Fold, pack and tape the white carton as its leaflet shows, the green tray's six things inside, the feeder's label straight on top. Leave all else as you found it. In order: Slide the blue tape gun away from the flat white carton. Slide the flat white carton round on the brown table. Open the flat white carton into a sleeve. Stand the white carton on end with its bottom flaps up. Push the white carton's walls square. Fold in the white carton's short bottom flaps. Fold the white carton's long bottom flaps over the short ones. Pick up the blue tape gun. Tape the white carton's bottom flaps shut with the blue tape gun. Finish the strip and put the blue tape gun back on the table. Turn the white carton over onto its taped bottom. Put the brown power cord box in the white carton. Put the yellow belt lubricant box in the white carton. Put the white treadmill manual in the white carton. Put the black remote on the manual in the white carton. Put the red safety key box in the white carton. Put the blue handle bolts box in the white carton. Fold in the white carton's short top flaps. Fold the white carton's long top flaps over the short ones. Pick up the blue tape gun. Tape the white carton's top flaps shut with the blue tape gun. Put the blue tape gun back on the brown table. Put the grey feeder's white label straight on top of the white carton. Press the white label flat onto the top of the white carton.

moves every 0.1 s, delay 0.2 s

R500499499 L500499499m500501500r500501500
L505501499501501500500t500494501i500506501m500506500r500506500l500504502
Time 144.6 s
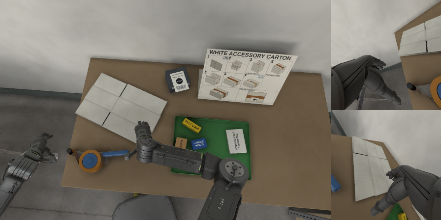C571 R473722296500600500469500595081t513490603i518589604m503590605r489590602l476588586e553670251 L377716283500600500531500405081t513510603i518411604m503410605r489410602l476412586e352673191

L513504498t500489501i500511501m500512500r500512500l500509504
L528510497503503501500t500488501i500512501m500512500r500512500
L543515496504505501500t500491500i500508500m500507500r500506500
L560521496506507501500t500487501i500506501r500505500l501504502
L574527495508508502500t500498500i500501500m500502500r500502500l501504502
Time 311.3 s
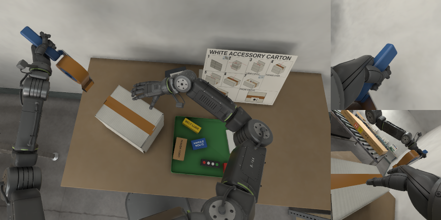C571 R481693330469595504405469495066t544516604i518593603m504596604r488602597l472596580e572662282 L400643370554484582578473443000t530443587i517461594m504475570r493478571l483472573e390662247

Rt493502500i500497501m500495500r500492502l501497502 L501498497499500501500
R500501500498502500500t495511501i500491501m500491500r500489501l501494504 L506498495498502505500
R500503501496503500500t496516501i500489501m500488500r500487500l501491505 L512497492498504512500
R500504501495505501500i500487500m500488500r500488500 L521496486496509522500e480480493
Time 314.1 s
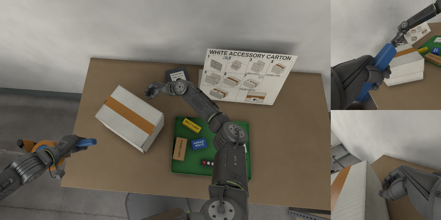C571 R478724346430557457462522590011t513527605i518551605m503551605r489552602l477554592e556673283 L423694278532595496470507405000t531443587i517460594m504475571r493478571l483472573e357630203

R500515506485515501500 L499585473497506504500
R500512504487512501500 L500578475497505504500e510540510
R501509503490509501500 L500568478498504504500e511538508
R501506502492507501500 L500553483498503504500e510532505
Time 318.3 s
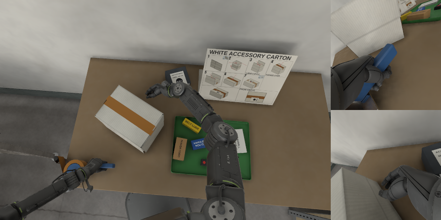C571 R477733351417542464487549586011t513527605i518551605m503551605r489552602l477554592e549675284 L423762263525596489459500409000t531445590i517459595m504475573r493478573l481472574e368666210

Lt491526513i500483507m500478521r497478518l500477515
Lt487539515i501470508m499458528r496459525l498459517
Lt487538512i502465506m499447524r498444521l496458512
Lt491527505i502478502m499465511r499473510l497475503
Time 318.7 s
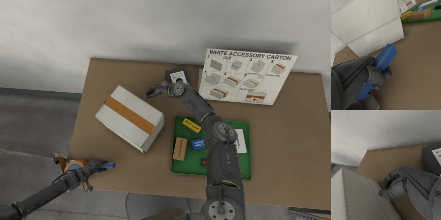C571 R477733351417542464487549586011t513527605i518551605m503551605r489552602l477554592e549675284 L423762263524596489459500409000t527456596i516447600m504464586r491467585l481460584e368666210

Lt494516502i501496501m499473502r500487502l499493499
L500500499t496509500i500506500m500499501r500498501l500498500
Li499507501m500507501r500497501
Lr500496501
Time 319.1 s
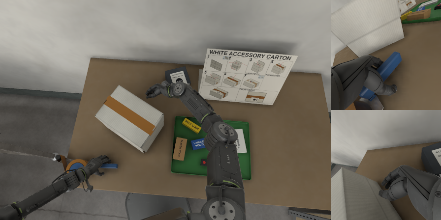C571 R477733351417542464487549586011t513527605i518551605m503551605r489552602l477554592e549675284 L423762264524596489459500409057t516489605i518420605m503419604r490428601l477427592e368666210

Lt499501500m500508500
Lm500505500r499497501
hold
Lm500501500
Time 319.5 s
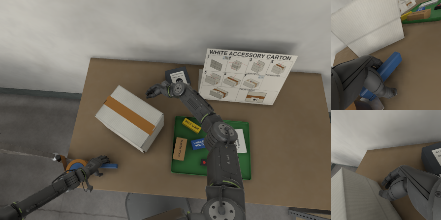C571 R477733351417542464487549586011t513527605i518551605m503551605r489552602l477554592e549675284 L423762264524596489459500409055t513494604i517427606m503426605r490426602l477425592e368666210

Lm500499500
hold
Lr499498500
Lm500499500
hold
L501498499r498498500
L501493499
L501481499
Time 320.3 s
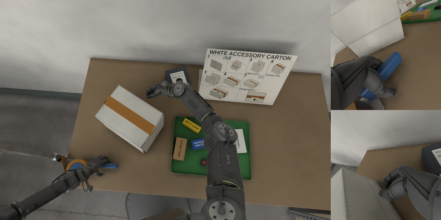C571 R477733351417542464487549586011t513527605i518551605m503551605r489552602l477554592e548675284 L423762264524596489459500409054t513494605i517427606m503427605r490426602l477425592e368666210

L501464499r501501500
L501447499r501502500e483463498
L501435499
L501435498
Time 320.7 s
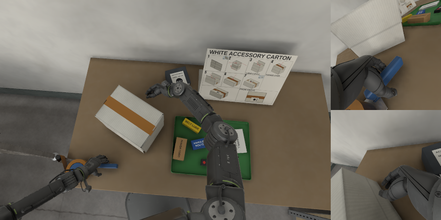C571 R477733351417542463487549586011t513527605i518551605m503551605r489552602l477554592e549675284 L423755264524596489459500409054t513494605i517427606m503427605r489425602l477425592e366663209

L502444498
L502460498
hold
hold
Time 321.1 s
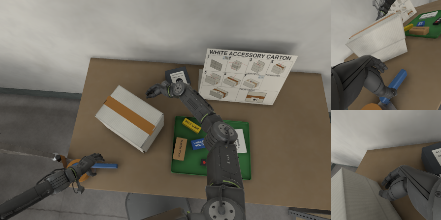C571 R477733351417541463487549586011t513527605i518551605m503551605r489552602l477554592e548675284 L423736264524597489459500409054t513494605i517427606m503427605r489426602l477425592e360649207

L501496499
hold
hold
hold
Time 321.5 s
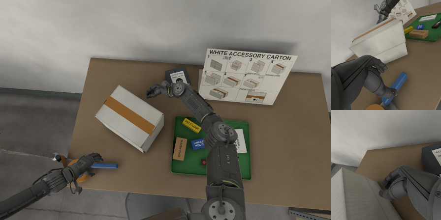C571 R477733351417542464487549586011t513527605i518551605m503551605r489552602l477554592e548675284 L423732263524596489459499409054t513494605i517427606m503427605r489426602l477425592e359645206

L500488500501501501500t500506500i500494500m500494500r500494500l500495498
L500473501502503503500t500508500i500492500m500492500r500493500l500493497
L498450502503506506500
L498432502504508508500m500497500
L496425503506512512500l500499500
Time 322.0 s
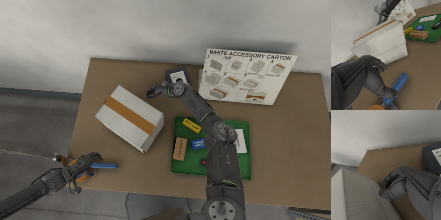C571 R477733351417542464487549586011t513527605i518551605m503551605r489552602l477554592e548675284 L423729264523597489458500409063t513498605i517423606m503422605r489422603l477422590e359644205

L495429504508517516500
L491447508512525524500
L488466512515532531500
L485483516518537537500
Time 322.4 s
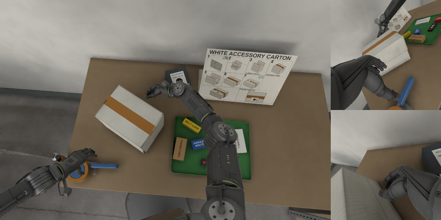C571 R477733351417541463487549586011t513527605i518551605m503551605r489552602l477554592e548675284 L420706266508600495446500416070t513502605i517420606m503419605r489419602l477418589e356630200

L483493518519540540500
R501499499 L482499520519542542500
L483501521519542543500e503502522
L485502522519542545500
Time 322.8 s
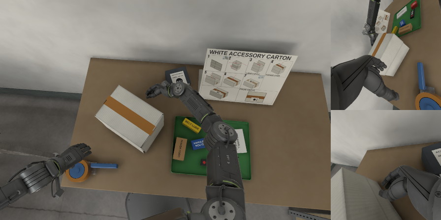C571 R477733351417542464487549586011t513527605i518551605m503551605r489552602l477554592e548675284 L415700270476596514422490438070t513502605i517420606m503419605r489419602l477419589e357627203

L487502523519541545500e504508523
L490503524518540546500e506510522
L492503524517539547500e506512523
L495503523516538549500e508517524
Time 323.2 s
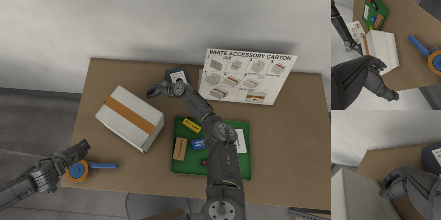C571 R478733351417542464487549586011t513527605i518551605m503551605r489552602l477554592e549675284 L409700279450571550413459472070t513502605i517420606m503419605r489419602l477419589e358628210

L498504522515537550500e507521521
L502504520515536551500e508525519
L505504519514534552500e508526518
L508503516514532553500e511531516
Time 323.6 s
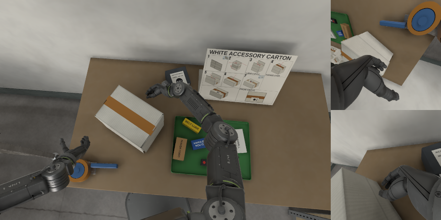C571 R478733351417542464487549586011t513527605i518551605m503551605r489552602l477554592e549675284 L406700288451532581438422494070t513502605i517420606m503419605r489419602l477419589e360632217

L511503514513531554500e511532513
L515503511513529555500e512537508
L518502509513526557500e511540502
L521502506513524558500e512543497
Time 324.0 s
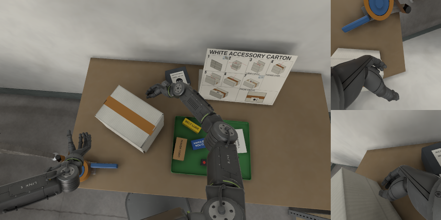C571 R478733351417542464487549586011t513527605i518551605m503551605r489552602l477554592e549675284 L409700294476496597489401494070t513502605i517420606m503419605r489419602l477419589e363641222

L523501503514521558500e513544493
L525501499514519559500e513543489
L527501496515516560500e514543486
L529504493515513560500e516543484
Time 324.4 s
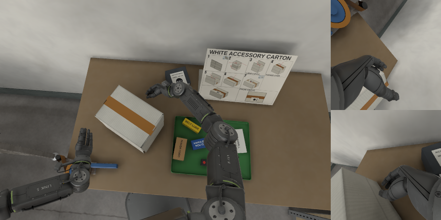C571 R478733351417542464487549586011t513527605i518551605m503551605r489552602l477554592e549675284 L416700298513479597544414475070t513502605i517420606m503419605r489419602l477419589e366654222

L530510491515510559500e519543482
L529527489515507555500e525547482
L527546488515505551500e533551482
L525565487515503546500e543556481
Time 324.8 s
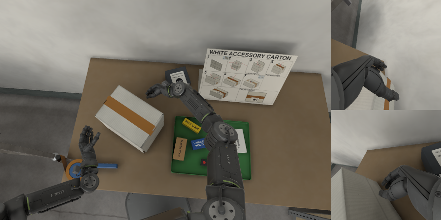C571 R478733351417542464487549586011t513527605i518551605m503551605r489552602l477554592e549675284 L426701296541482589580461455070t513502605i517420606m503419605r489419602l477419589e371667217

L524574487513502542500e551556480
L520569487511501535500e550548483
L515556489507500526500e543536487
L509536492504500516500
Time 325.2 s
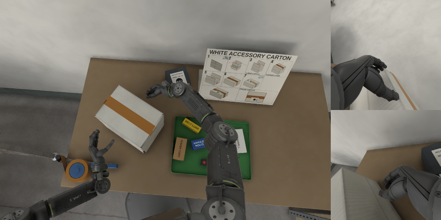C571 R478733351417542464487549586011t513527605i518551605m503551605r489552602l477554592e549675284 L434717293552492585585515449070t513502605i517420606m503419605r489419602l477419589e383684212

L505519495
L502508497
hold
hold
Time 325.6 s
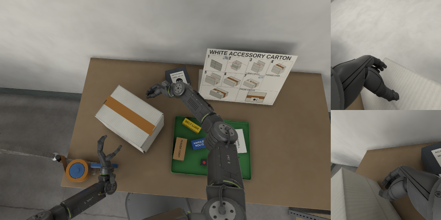C571 R478733351417542464487549586011t513527605i518551605m503551605r489552602l477554592e549675284 L438732291554498584579537451070t513502605i517420606m503419605r489419602l477419589e393692209

hold
R498499495 L502499502
R496499492 L504499505e505503500
R494499488 L507499509e509505501
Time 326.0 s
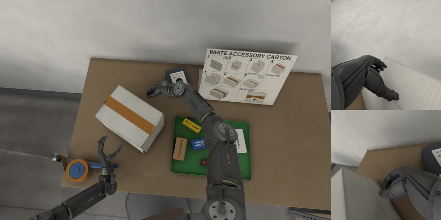C571 R478733351417541464487549586011t513527605i518551605m503551605r489552602l477554592e549675284 L438733291553499584578538451070t513502605i517420606m503419605r489419602l477419589e394693209

R492499485 L509499511e511506501
R491499483 L510499513e512506503
R491499482 L511499513e513506504
R492499483 L510499512e512506503
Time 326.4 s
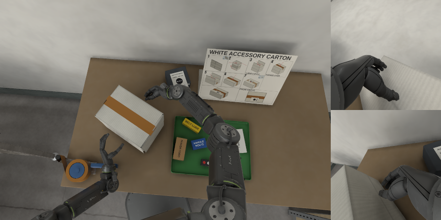C571 R476733348417542464487549586011t513527605i518551605m503551605r489552602l477554592e551676283 L441732294554499584578538451070t513502605i517420606m503419605r489419602l477419589e396694209

R493498485 L508499510e511505502
R495498490 L505500506
hold
hold
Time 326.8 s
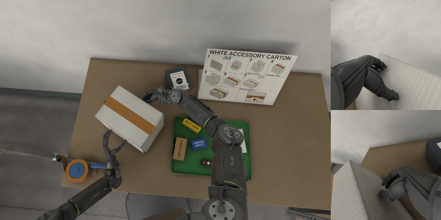C571 R473732343417542464487549586010t513529604i518551605m503551605r489552602l477554592e554676282 L444732298554499584578538451070t513502604i517420606m503419605r489419602l477419589e400696210

Rt499495501
Rt499494501
Rt499493501 Lt499499500
R498500497t499492501
R496501496t498491502 L502499502
R494501495t498491502 L503499503t499498500
R494501495t498490502
R494501495500500500500t498488503 Lt498498500
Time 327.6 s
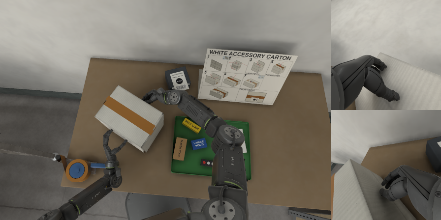C571 R473732342417542464487549586008t513531603i518551605m503551605r489552602l477554592e555676281 L444732298554499584578538451071t513503604i517420606m504419605r489419602l477419589e401696209

Rt497486503
Rt497484504
Rt496483504
Rt496481504 Lm500502501
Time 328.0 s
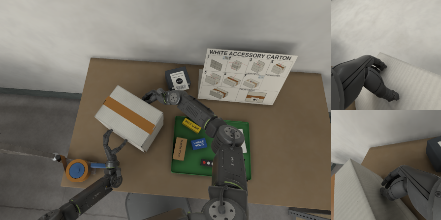C571 R472732342416541464487549586005t514533602i518551605m503551605r489552602l477554592e555676281 L444732298553499585579538451071t513502604i517419606m503418605r489419602l477419589e401696210

R496501495t496480504 L503498503
R496497495t496479504 L503494503499501498500
R496491495t496478504 L503488503497501495500t498499501
R496481495t496476503 L503479502494501490500m500502502
R496472494t497475503 L503471501491501486500m500502502
R497469493500500500500t498473503 L503468500489501483500t502497501
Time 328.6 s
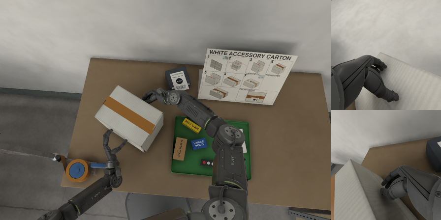C571 R473732342416542465488549586005t512534603i518551605m503551605r489552602l477554592e555676281 L444732298553500585579536450071t511503604i517419606m503419605r489419602l477419589e400696209

R498471491t499473503 L503468500488502481500t503495501i500502500m500502500
R499475490499501501500t500473502 L504472499487502480500t503486502i500506501m501504500
R499479490499501501500t501472502 L504476499487503479500t503476501i500511501m501506500
R499484489499501500500 L504481499487502479500t503474500i500511501
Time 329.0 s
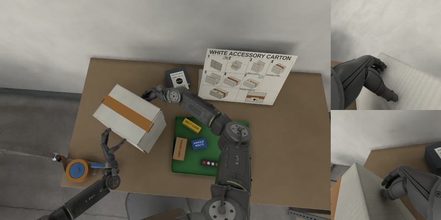C571 R473723342416542465489549587008t510531604i518551605m503551605r489552602l477554592e560671283 L444723298553501585583517447071t510503605i517420606m503420606r489419602l477419589e394693204

R500487489500501500500t500472502 L503484499487502479500t503477500i500509501
R500491489500501500500t497471502 L502488499486502479500t504484500i500503500m500501500
R500495489500501500500t495471502 L502491499486501479500t504509499i500489499m500494500
R500497489500501500500t493471502 L502494499486501480500t505514499
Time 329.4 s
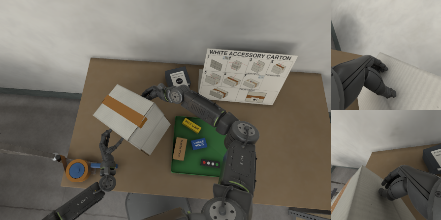C571 R474717341415542467490549586008t516530603i518551605m503551605r489552602l477554592e565668283 L444717296556501583582490444053t509493605i517431607m504426606r489419602l477419589e388691201

R500499489500501500500t493471501 L502496499485500480500t505514498i501490499
R500500489500501500500t494473501 L503498498485501480500t505511498i501492498
R499502489500501500500 L504500498485502480500t504508498i501493498
R499506489500502500500 L504504498485502480500
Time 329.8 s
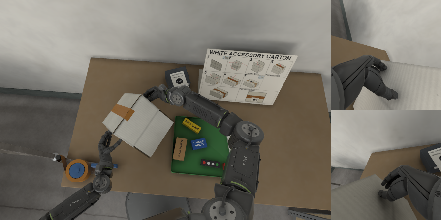C571 R475716339415542469492549587012t513527604i518551605m503551605r489552602l477554592e568667282 L444716295558501581576464446067t512501605i517423606m504420606r489419602l477419589e385688199

R499509490t499478501 L504507498485502480500t502502500i500498500
R499513490500502500500t500479501 L503510498485502480500i500502501m499497501
R500514490t501481502 L503511499485502480500t501499501
R500515489500502500500t501482502 L503512499484502480500m499496501
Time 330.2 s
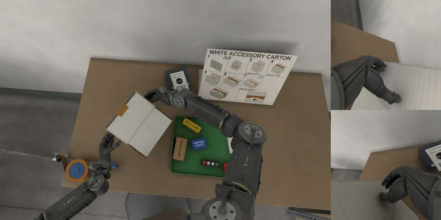C571 R476717337414542471494549587016t510523604i518551605m503551605r489552602l477554592e569667281 L444717294560502580565440453075t514507603i518416604m504422605r489419602l477419589e382685198

R500515489500502500500t502483502 L503512498484502480500t500498500m500496501
R499513489t502484501 L503510498484502480500t500497500i500501500m500495501
R499511490500502500500t502484501 L503508498484502481500t500497500
R499508490t502485501 L502506498484503481500t501497500
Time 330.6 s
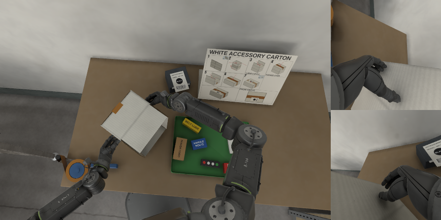C571 R477721336413542473496549587015t511524605i518551605m503551605r489552602l477554592e570668279 L444721292562502578549421463074t514506604i518419605m503421605r489419602l477419589e379683199

R500507490500502501500 L502505499483503481500t501497501
R501506490500502500500t501485501 L502504499483502481500t501497501
R501505490500502500500 L502503499483502481500m500498500
R500504490500502500500t501485502 L503503498483502482500t501497501m500499500
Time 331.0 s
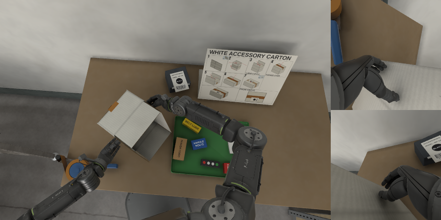C571 R478724333413542474498549587013t512526605i518551605m503551605r489552602l477554592e571669278 L444724291565502576530408477072t513503604i518419605m503418606r489419602l477419589e375678202

R500503490500502500500 L502502498483502482500
R500503490500502500500t501485502 L502501498482502482500
R500502491500502500500t501485502 L502501499482502482500t501496501
R500502491 L502500499482502482500m500500499
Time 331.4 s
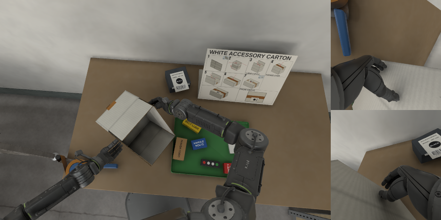C571 R479726331412542476500549587012t513527604i518551605m503551605r489552602l477554592e572670276 L445725290567502574510401494072t512503604i518419605m503418606r489419602l477419589e371672207

R500502491500502500500 L502501499482502482500
R500504491t501485502 L502502500482502482500t502495500m500501500
R499506492 L501505501482501483500
R498509493500501501500 L500508502482501484500
